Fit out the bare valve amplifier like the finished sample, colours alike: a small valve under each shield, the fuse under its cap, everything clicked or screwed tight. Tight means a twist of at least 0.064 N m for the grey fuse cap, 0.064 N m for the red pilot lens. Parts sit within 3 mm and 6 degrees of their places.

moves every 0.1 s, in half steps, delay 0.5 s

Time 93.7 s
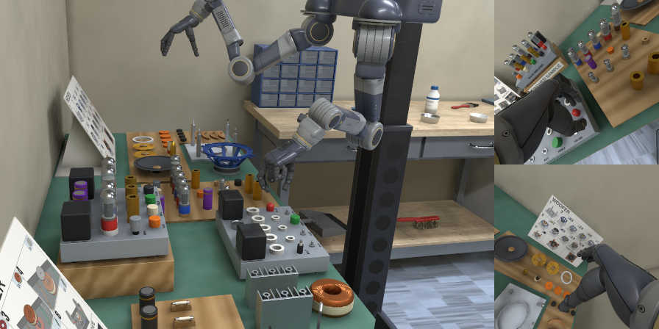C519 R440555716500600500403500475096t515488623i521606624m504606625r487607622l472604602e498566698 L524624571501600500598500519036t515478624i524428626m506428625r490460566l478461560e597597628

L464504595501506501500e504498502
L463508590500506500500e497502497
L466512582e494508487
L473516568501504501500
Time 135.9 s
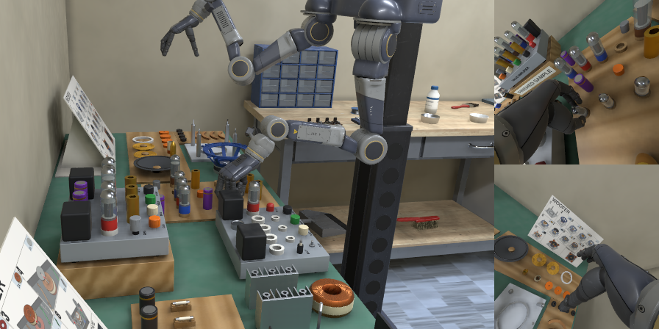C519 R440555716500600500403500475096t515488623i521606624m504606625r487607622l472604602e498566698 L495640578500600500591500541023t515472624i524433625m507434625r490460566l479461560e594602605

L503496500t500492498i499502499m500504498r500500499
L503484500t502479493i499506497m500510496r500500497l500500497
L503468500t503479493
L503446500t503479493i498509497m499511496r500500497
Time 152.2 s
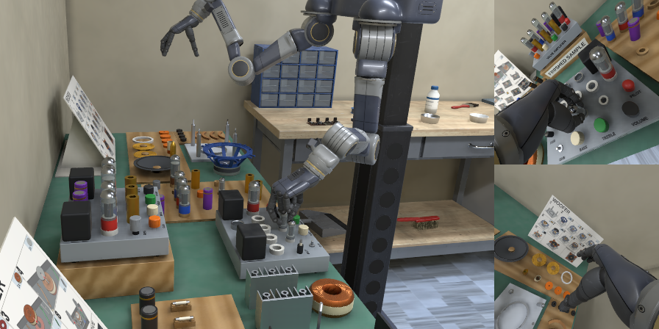C519 R440555715500600500403500475096t515488623i521606624m504606625r487607622l472604602e498566698 L528631531497600497597504525010t516467623i524443625m506441625r489457556l478458551e589603601

L503496503500498500500t500502500i500498500m500498500
L501476504t500503500i500497500m500496500
L498450507t500504500i499496500m500497500
L492424518t500506500i499492500m500494499r500500503l500501504
L483414535t499503501i499494500m500496500r500501504l500501503
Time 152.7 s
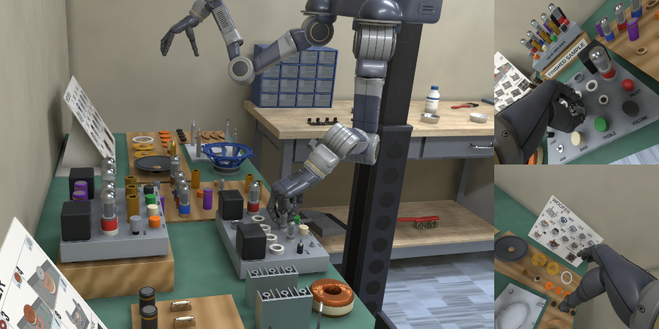C519 R440555715500600500403500475096t515488623i521606624m504606625r487607622l472604602e498566698 L528631531497600497597504524012t516468624i525442625m506441625r489457556l478458551e589603601

L473426557501500499500t499504501i500493500m500495500r500502507l501502506
L462444575i500496500m500497500r500501504l501501503
L456466586t500502500r500499503l500500503
L453486594501500499500r500500502l500500502
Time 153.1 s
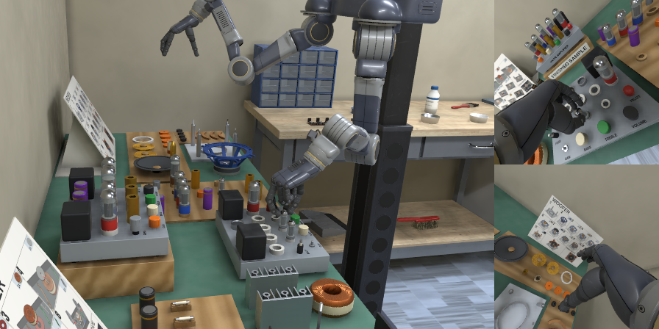C519 R440555715500600500403500475096t515488623i521606624m504606625r487607622l472604602e498566698 L528623532497600497597504525020t516472624i524438625m506436626r489457556l478458551e589603600

L452496595
L453500594503500500500r500500502
L452504593r500500502l501500501
L452504593501500499500
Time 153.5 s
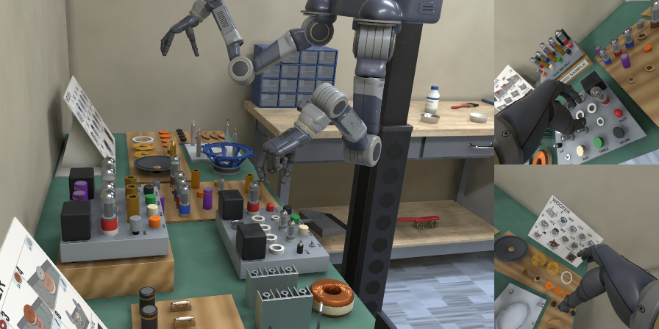C519 R440555715500600500403500475096t515488623i521606624m504606625r487607622l472604602e498566698 L520609546497600497597503525031t515476625i524430625m506430625r490459562l478460556e588603597

L453504594r500501501
L452504593e481498461
L452508593e470496452
L456514586501500499500e461494457
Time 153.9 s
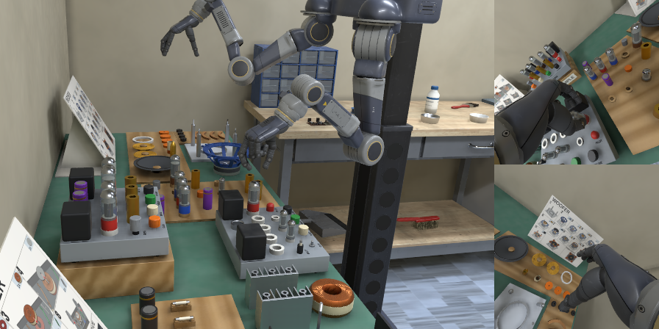C519 R440555716500600500403500475096t515488623i521606624m504606625r487607622l472604602e498566698 L509608567498600499597502525032t515477624i524430625m506430625r490459565l478460558e590603601

L464520576
L470526559503500500500
L478536547
L483542537
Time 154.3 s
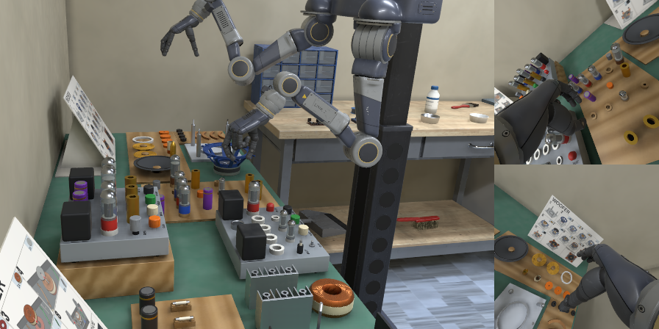C519 R440555716500600500403500475096t515488623i521606624m504606625r487607622l472604602e498566698 L498609588499600498597501525032t515477624i524430625m506430625r490460566l479460559e589603597

L489550526
L492554518
L497550511
L500542506
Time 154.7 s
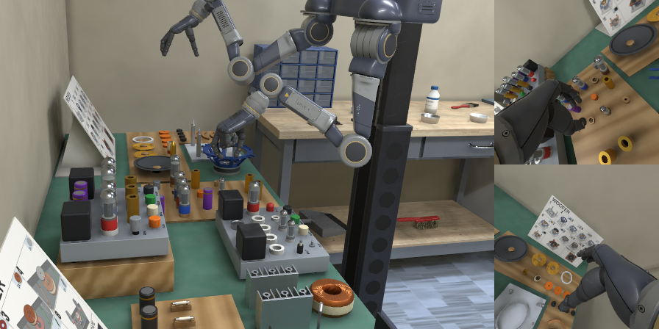C519 R440555716500600500403500475096t515488623i521606624m504606625r487607622l472604602e498566698 L490614603500600499597500525032t515477624i524430625m506430625r490460566l479460559e581602590

L501524501
hold
hold
hold
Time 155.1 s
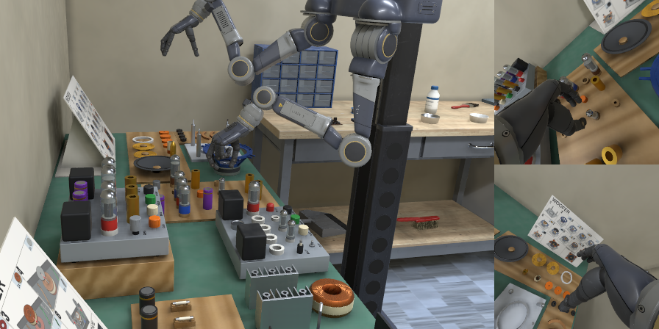C519 R440555716500600500403500475096t515488623i521606624m504606625r487607622l472604602e498566698 L487626609500600500597500525032t515477624i524430625m506430625r490460566l479460559e582602592

hold
hold
hold
L501508499
L501520499
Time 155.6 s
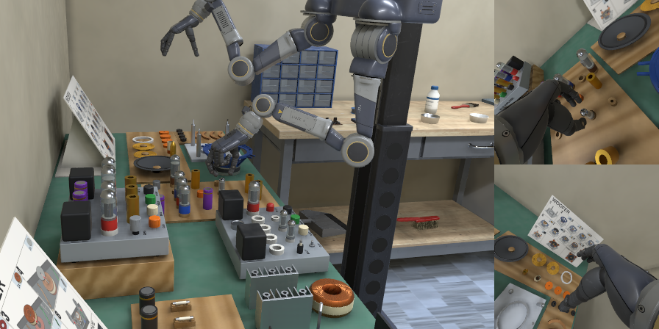C519 R440555716500600500403500475096t515488623i521606624m504606625r487607622l472604602e498566698 L487630609500600500597500525032t515477624i524430625m506430625r490460566l479460559e585602594

L503530497
L504536499t500496500i500504500m500504500
L503538500t500495500i500505500m500505500
L501532499t500495500i500505500m500505500
L501518499t500495500i500505500m500505500
L503506500t500496500i500505500m500505500
Lt500496500i500505500m500505500
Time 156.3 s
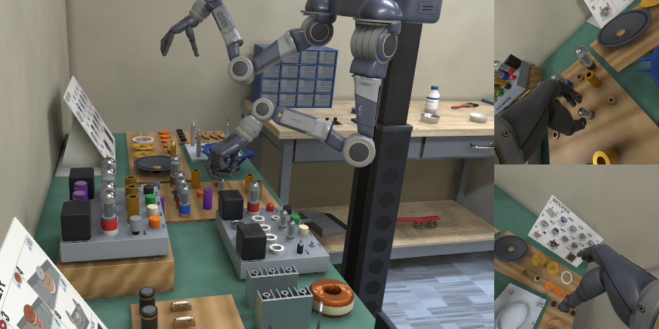C519 R440555716500600500403500475096t515488623i521606624m504606625r487607622l472604602e498566698 L487634609500600500597500525032t515477624i524430625m506430625r490460566l479460559e586603595

Lt500496500i500505500m500505500
Lt500500499m501500500
Lt501489496i499505498m500505497r500500499
L501496499t502477492i498510496m499510495r500500497l500500498
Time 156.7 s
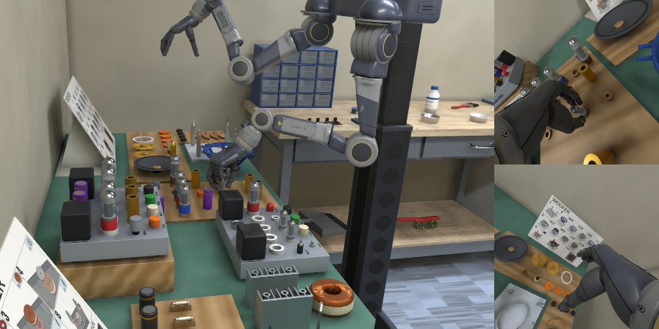C519 R440555716500600500403500475096t515488623i521606624m504606625r487607622l472604602e498566698 L487641609500600500597500525020t515471624i524436625m506436625r490460566l479460559e588603597

L503482497t503469487i497514494m499514493
L506466495r500500497l501500497
L515452478i497515494m499514493r500500497
L526444457l501499498
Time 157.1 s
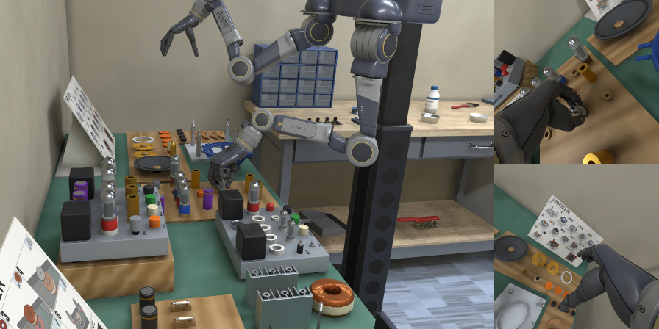C519 R440555716500600500403500475096t515488623i521606624m504606625r487607622l472604602e498566698 L487641609500600500597500525015t515469625i524440626m506440626r490460566l479460559e588603597

L538442441r500500497l500500498
L545444427
L548450422t504472488r500499497l500500498
L549454420
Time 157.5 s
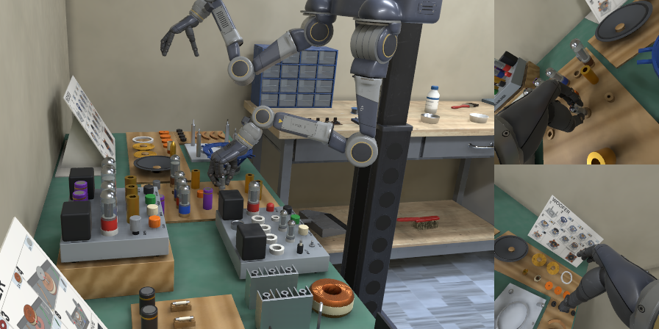C519 R440555716500600500403500475096t515488623i521606624m504606625r487607622l472604602e498566698 L487637609500600500597500525011t515466624i524440625m506440625r490460563l479460557e588603597

L549456420
L551456419r500499498l500499498
L549456417
L549456417
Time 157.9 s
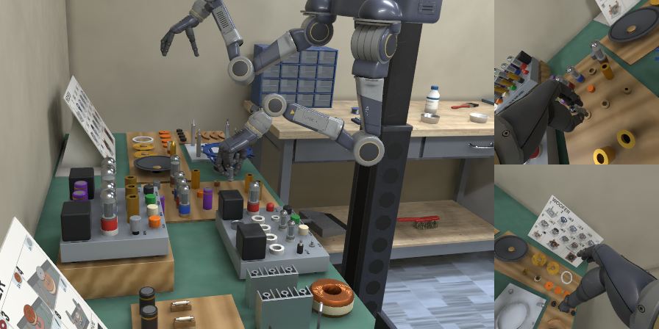C519 R440555716500600500403500475096t515488623i521606624m504606625r487607622l472604602e498566698 L494625597499600500597501525011t515466624i523440625m504440625r490460560l479460554e593603602

L549458417r500499499l500499499
L551462419
L548476424
L541492433
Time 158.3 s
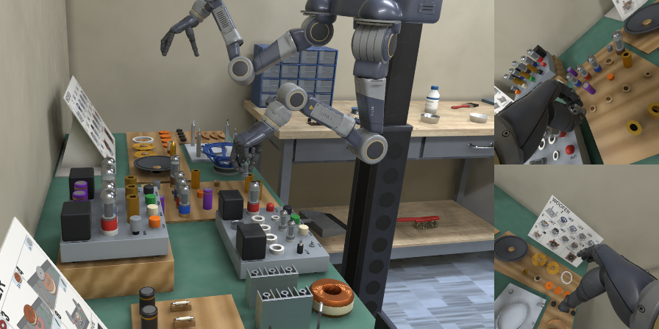C519 R440555716500600500403500475096t515488623i521606624m504606625r487607622l472604602e498566698 L505615579499600500597501525011t515466624i523440625m504440625r490459558l478460552e594602606

L534514445
L526532457
L520546471
L514554482
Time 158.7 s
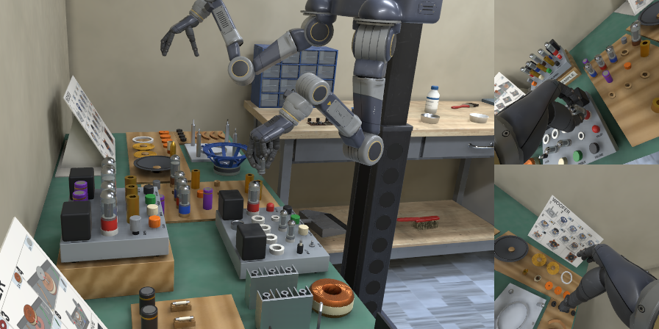C519 R440555715500600500403500475096t515488623i521606624m504606625r487607622l472604602e498566698 L516606561499600500597501525011t515466624i523440625m504440625r490458556l478458551e589603600

L508558490
L506556495t503473488i498516493
L504550499
L503540500
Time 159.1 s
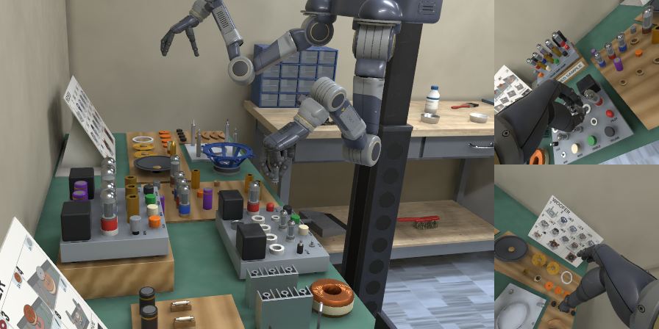C519 R440555715500600500403500475096t515488623i521606624m504606625r487607622l472604602e498566698 L523608548500600500597500525011t515466624i523440625m504440625r490458556l478458551e588603599

L501524501
hold
hold
hold
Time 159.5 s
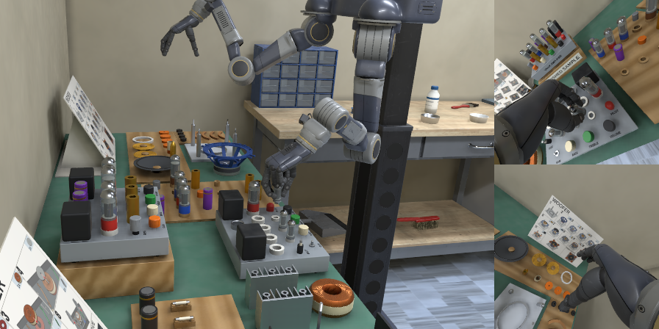C519 R440555715500600500403500475096t515488623i521606624m504606625r487607622l472604602e498566698 L525621545500600500597500525010t515466624i523440625m504440625r490458556l478458551e590603605

hold
hold
hold
L504502502498500504500
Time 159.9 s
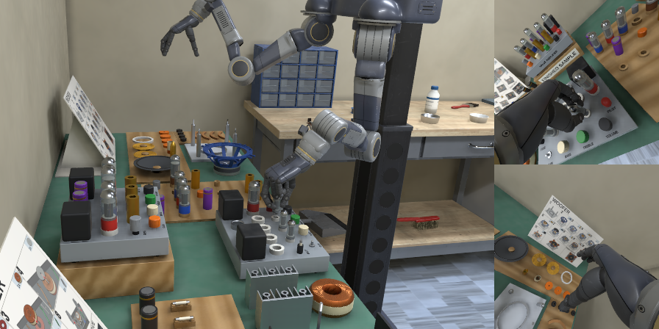C519 R440555715500600500403500475096t515488623i521606624m504606625r487607622l472604602e498566698 L525627545500600500597500525010t514465623i525441625m504441624r490458556l478458551e591603608

L506506503497500506500
L504510502497500506500
L503514500
L501520501
L503522503t505473489i496516493
L503524503
L504528504e495498510
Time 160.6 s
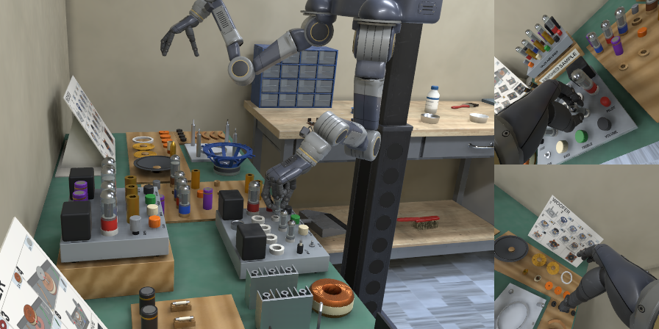C519 R440555715500600500403500475096t515488623i521606624m504606625r487607622l472604602e498566698 L525628545497600498597503525010t514465623i525441625m504441624r490458556l478458551e592602610

L503524503
L504520504t505472488i497514495m501513494
L504512502
L504504502
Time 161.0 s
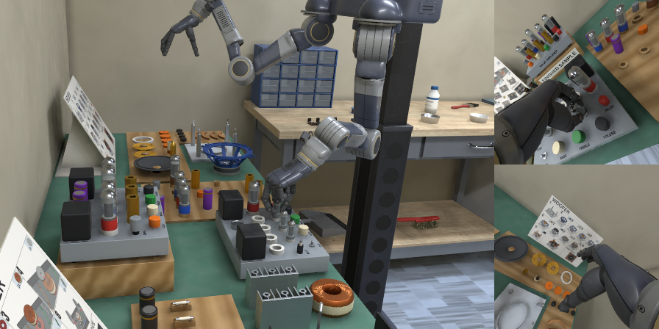C519 R440555716500600500403500475096t515488623i521606624m504606625r487607622l472604602e498566698 L525630545496600497597505525009t514465623i525441625m504441624r490458556l478458551e592602612

L503502503
hold
hold
hold
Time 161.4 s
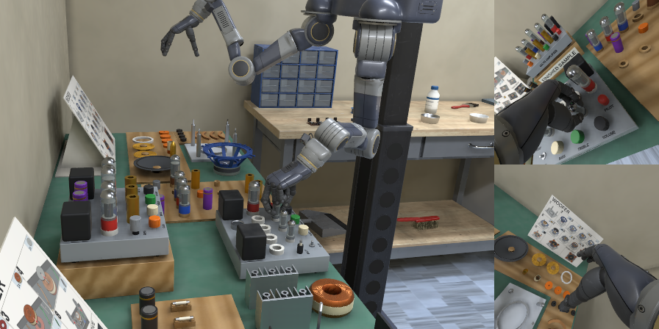C519 R440556716500600500403500475096t515488623i521606624m504606625r487607622l472604602e498566698 L525631545495600497597505525009t514465623i525441625m504441624r490458556l478458551e592602613

L503502503501502499500t503479492i497512496m501511495
L503500503501504499500t501493498i499504499m500504499
L503500503501502499500t500501500i500499500m500499500
L503496503501498499500t500502500i500498500m500498500
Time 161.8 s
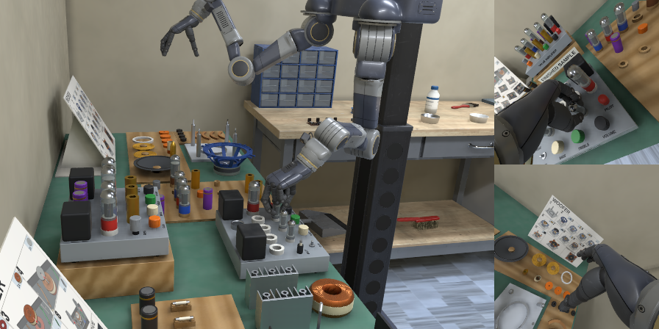C519 R440555715500600500403500475096t515488623i521606624m504606625r487607622l472604602e498566698 L525631545496600498597504525009t514465623i525440625m504440625r490458556l478458551e592602613

L503476503t500503500i500497500m500497500
L501450501t500504500i500497500m500497500
L500422503t501507500i499494499m501494499r500500503l501502504
L501408510t501505501i499496500m501495500r500501503l500501503
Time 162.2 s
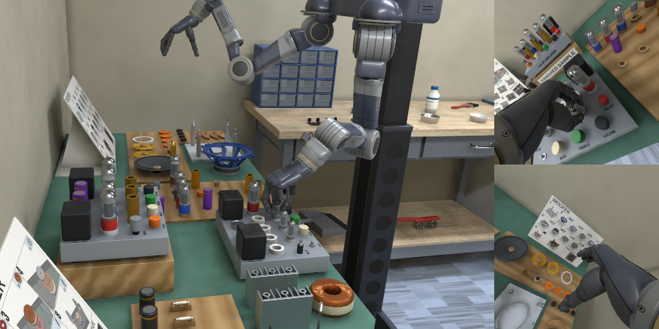C519 R440555715500600500403500475096t515488623i521606624m504606625r487607622l472604602e498566698 L525631545496600498597504524011t514466624i525439625m504440625r490458556l478458551e591602612

L497414532t501509501i499492500m501492500r500502507l501502506
L492430559m501495500l500501503
L486462583501500499500r500500504l500500503
L484490598r500500502l500500502
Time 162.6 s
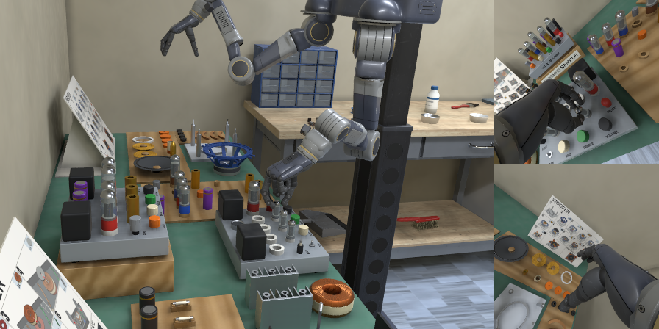C519 R440555715500600500403500475096t515488623i521606624m504606625r487607622l472604602e498566698 L525623546497600498597503525019t514469624i525436626m504435625r490458556l478458551e591602610

L484506604501500499500r500500502
L484512604e535486560
L484514601501500499500r500500502l501500501e537484553
L485518597501500499500e539482543
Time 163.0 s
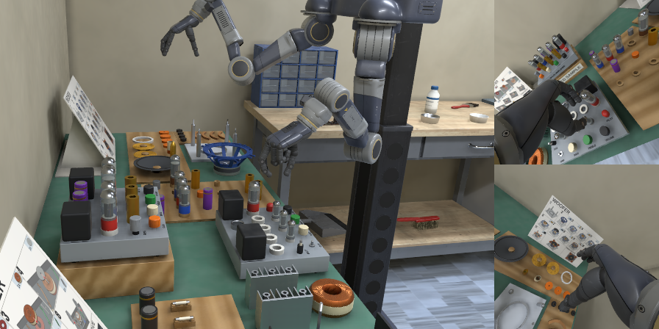C519 R440555715500600500403500475096t515488623i521606624m504606625r487607622l472604602e498566698 L524606555497600498597503525036t515478625i524427625m506427625r490460563l478461556e591603605

L486524586l500500501e539482534
L488532573501500499500e535482530
L492538559e532484520
L494542546e531488504
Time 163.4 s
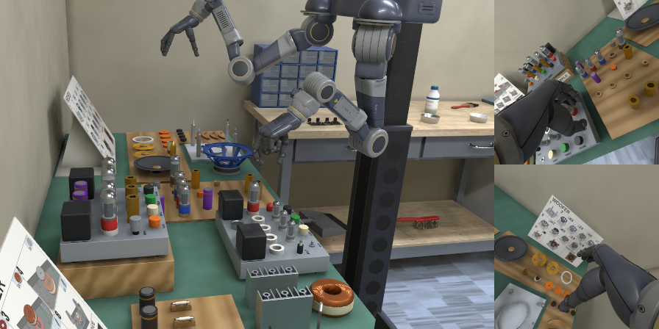C519 R440555716500600500403500475096t515488623i521606624m504606625r487607622l472604602e498566698 L519608578498600499597502525037t515479625i524427625m506427625r490459565l478461558e597601617

L496548534e529492496
L499552523e526494490
L501550513
L503540506
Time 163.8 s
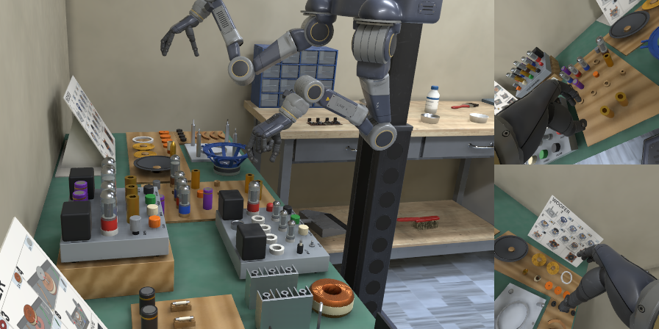C519 R440555716500600500403500475096t515488623i521606624m504606625r487607622l472604602e498566698 L516614596500600500597500525037t515479625i524427625m506427625r490459566l478461559e606597626

L501522501
L501506499
hold
hold
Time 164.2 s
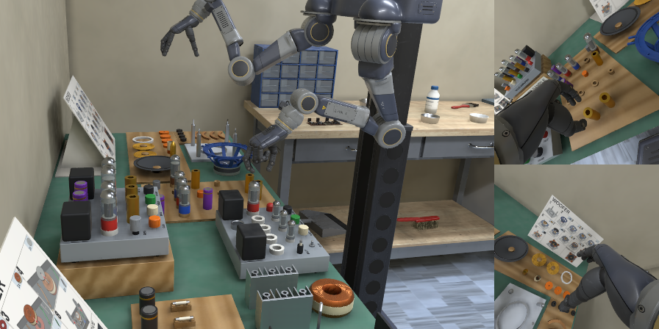C519 R440556716500600500403500475096t515488623i521606624m504606625r487607622l472604602e498566698 L515625603500600500597500525037t515479625i524427625m506427625r490459566l478461559e613594626

hold
L503500500
hold
hold
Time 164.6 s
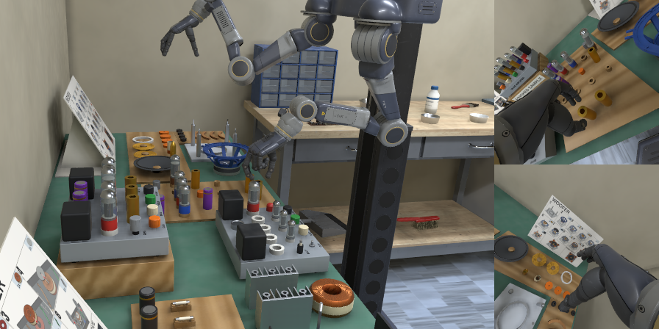C519 R440555716500600500403500475096t515488623i521606624m504606625r487607622l472604602e498566698 L515629604500600500597500525038t515479625i524427625m506427625r490459566l478461559e615593627

hold
L499508499
L499520499
L500528497
L501534499t500495500i500504500m500504500
L503534500t500494500i500505500
L503530500i500505500m500504500
L503516500t500495500i500505500m500504500
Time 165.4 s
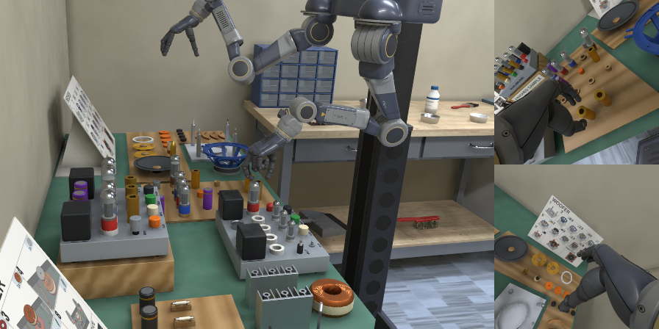C519 R440555716500600500403500475096t515488623i521606624m504606625r487607622l472604602e498566698 L514631604500600500597500525038t515479625i524427625m506427625r490459566l478461559e615593627

L501504499500500500500t500495500i500505500m500504500
Li500505500m500504500
Lt500501500i500505500m500502500
Lt501493498i499503499m500502499r500500499
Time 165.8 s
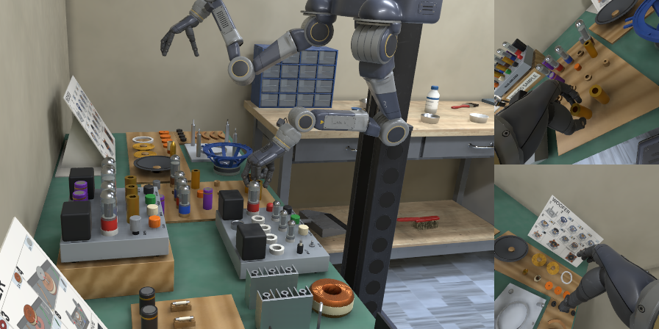C519 R440555716500600500403500475096t515488623i521606624m504606625r487607622l472604602e498566698 L514638603500600500597500525029t515475625i524431625m506430625r490459566l478461559e615593627

Lt501484495i499505498m500505498r500500497l501500498
L503496500
L504476499t501486496i499506498r500500497l501499497
L503452497i499508498m500507498r500500497
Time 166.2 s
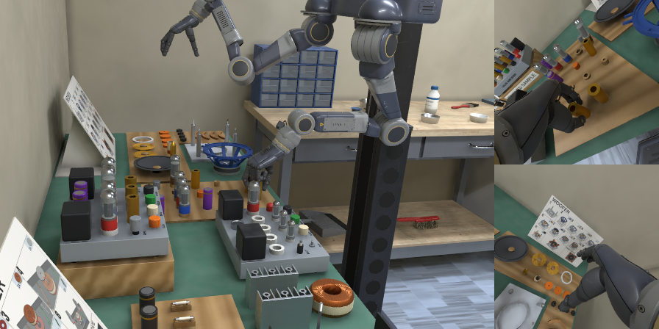C519 R440555716500600500403500475096t515488623i521606624m504606625r487607622l472604602e498566698 L514639603500600500597500525022t515472625i524435626m506434625r490459566l478461559e616593627

L502428490l500500498
L505414479t501486496r500500497l500500498
L509412459t501485496m500508497l500500498
L514422441t502483495i498509498r500500497l500499498
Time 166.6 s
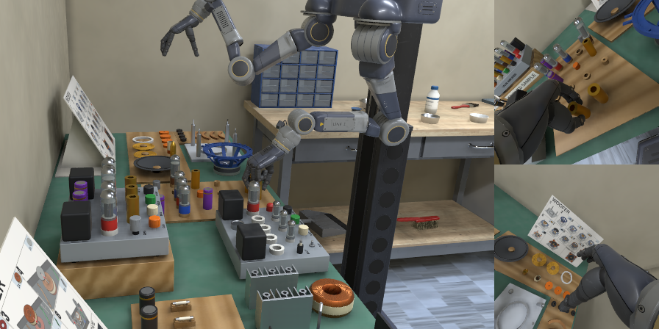C519 R440556716500600500403500475096t515488623i521606624m504606625r487607622l472604602e498566698 L514638604500600500597500525020t515470624i524435625m506434625r490459564l479460557e616593627

L516442423t502481494i498510497m499509496l500499498
L518462410r499499497l500499498
L520478403l500499498
L522490399
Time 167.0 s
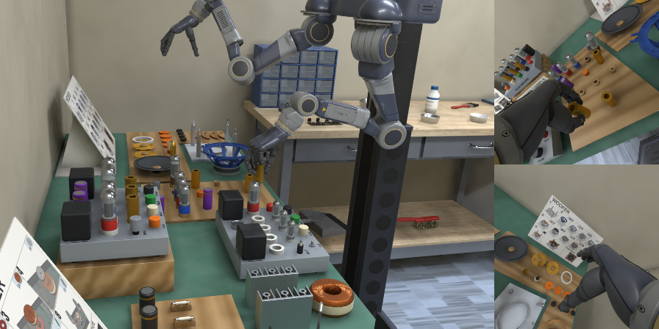C519 R440555716500600500403500475096t515488623i521606624m504606625r487607622l472604602e498566698 L515622600500600500597500525020t515470624i524436625m506434625r491459560l479460555e613595624

L522496399
L522498399r500498499
L522498399
L522498402
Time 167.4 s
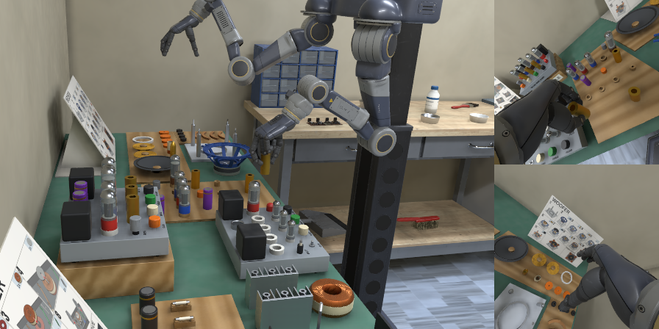C519 R440555716500600500403500475096t515488623i521606624m504606625r487607622l472604602e498566698 L518611583500600500597500525019t515470624i524436625m505435625r490459557l478459552e604599618

L521500408
L520502415
L516504426
L513508440e492496459
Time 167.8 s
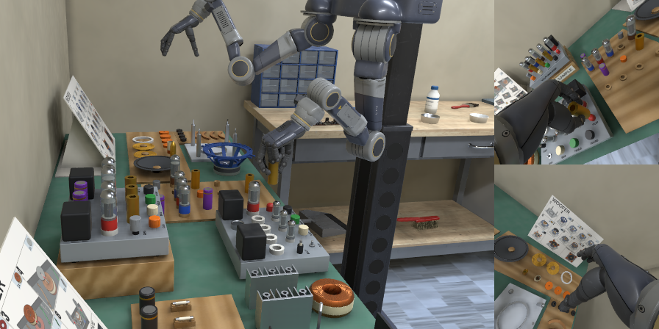C519 R440555716500600500403500475096t515488623i521606624m504606625r487607622l472604602e498566698 L523610560500600500597500525019t515470624i524436625m505435625r490458556l478458551e594602610

L511514455e500496473
L510516469
L505510485
hold
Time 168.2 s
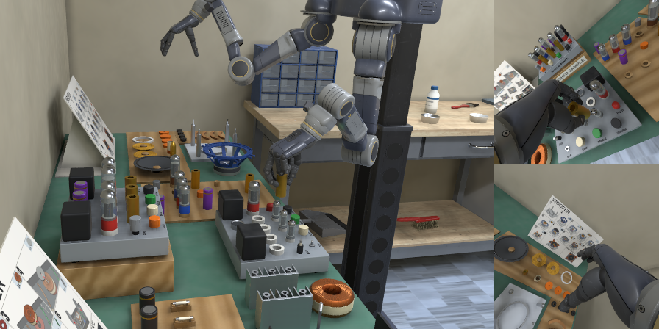C519 R440555715500600500403500475096t515488623i521606624m504606625r487607622l472604602e498566698 L527610540500600500597500525019t515470624i524436625m505435625r490457556l478458551e587603598

hold
hold
hold
hold
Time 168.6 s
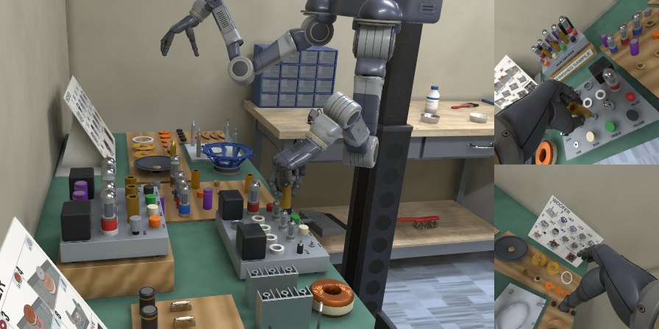C519 R440555715500600500403500475096t515488623i521606624m504606625r487607622l472604602e498566698 L529613531500600500597500525019t515470624i524436625m505435625r490457556l478458551e586602591

L501500501
hold
hold
L501498501
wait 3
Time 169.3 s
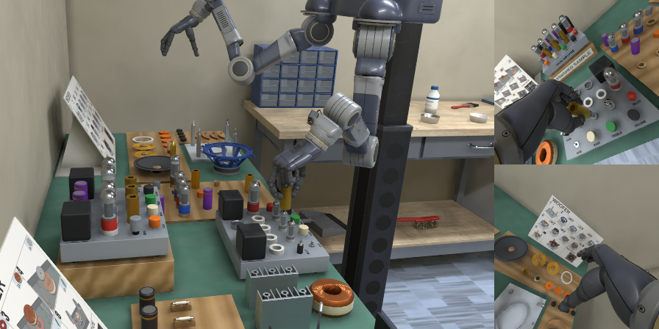C519 R440555715500600500403500475096t515488623i521606624m504606625r487607622l472604602e498566698 L528613531500600500597500525019t515470624i524436625m505435625r490457556l478458551e586602591

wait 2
L503502503503500503500t501480493i498511496
L503506503504500504500m501509497
L504514502
L501522501
L501530501
L501536501
L503540500
L503542500
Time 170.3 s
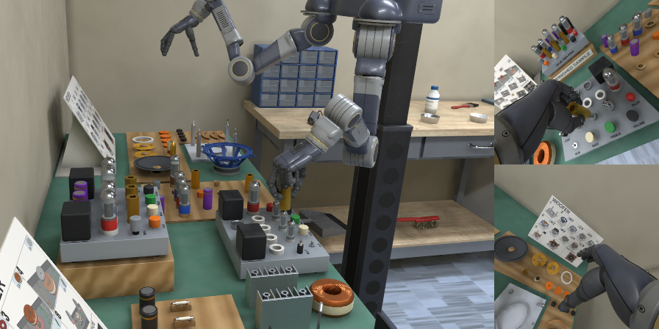C519 R440555715500600500403500475096t515488623i521606624m504606625r487607622l472604602e498566698 L528614531498600502597501525019t515470624i524436625m506435625r490457556l478458551e586602592

L501532501
L501522501t502485496i499508498m499507498
L501512501499502501500t501495499i500503499m500502499
L501504501499504501500t500501500i500499500m500499500
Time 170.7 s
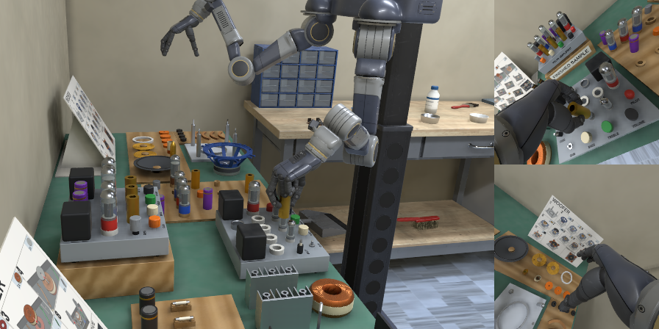C519 R440555715500600500403500475096t515488623i521606624m504606625r487607622l472604602e498566698 L528620531498600502597501525019t514470624i524436625m507434625r490457556l478458551e587603595

L503500500500502500500t500502500i500498500m501498500
L503496500501498501500t500503500i500497500m500497500
L503476500t500504500i500496500m500496500
L503458500500498500500t500506500i500495500m500495500r500502504l501502502
